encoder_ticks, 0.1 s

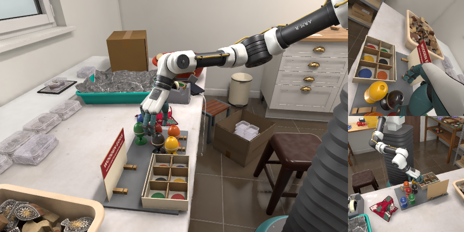R joints 11 53 79 73 -62 -35, 460 -523 130, 1 1 -100, 93 37 1, 58, tips 15 10 124, 23 83 125, 6 84 125, -10 40 66, -22 39 60. Torso joints 396. Base. Camera 759 5 546, -49 -70 -52, -81 58 -2
2170,2654,2949,2875,1348,1651,58,15,10,124,23,83,125,6,84,125,-10,40,66,-22,39,60,396,0,0,2048

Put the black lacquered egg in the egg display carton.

2175,2645,2924,2860,1359,1648,58,15,10,124,23,83,125,6,84,125,-10,40,66,-21,39,60,396,0,0,2048
